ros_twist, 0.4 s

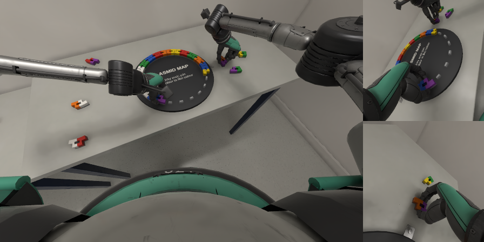R 644 -231 19, 0 0 -100, 37 -93 0, 25, tips 15 27 124, 24 66 125, 7 66 126, -10 42 56, -22 41 51. L 415 71 37, 0 1 -100, -93 36 0, 25, tips 15 -27 124, 24 -66 125, 7 -67 125, -10 -43 56, -22 -42 51. Base. Head -2 58. Camera 106 -3 449, 45 -2 -90, -4 -100 0

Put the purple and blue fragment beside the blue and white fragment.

right_twist: {linear: {x: 0.000, y: 0.000, z: 0.000}, angular: {x: 0.00, y: 0.00, z: 0.00}}
right_gripper: {position: 0.010}
right_thumb: {thumb_x: 0.000, thumb_y: 0.000, thumb_z: 0.000}
right_index: {index_x: 0.000, index_y: 0.000, index_z: 0.000}
right_middle: {middle_x: 0.000, middle_y: 0.000, middle_z: 0.000}
right_ring: {ring_x: 0.000, ring_y: 0.000, ring_z: 0.000}
right_little: {little_x: 0.000, little_y: 0.000, little_z: 0.000}
left_twist: {linear: {x: 0.001, y: 0.002, z: -0.021}, angular: {x: 0.00, y: 0.00, z: 0.00}}
left_gripper: {position: 0.010}
left_thumb: {thumb_x: 0.000, thumb_y: 0.000, thumb_z: 0.000}
left_index: {index_x: 0.000, index_y: 0.000, index_z: 0.000}
left_middle: {middle_x: 0.000, middle_y: 0.000, middle_z: 0.000}
left_ring: {ring_x: 0.000, ring_y: 0.000, ring_z: 0.000}
left_little: {little_x: 0.000, little_y: 0.000, little_z: 0.000}
cmd_vel: {linear: {x: 0.000, y: 0.000}, angular: {z: 0.000}}
head: {pan: 0.00, tilt: 0.00}
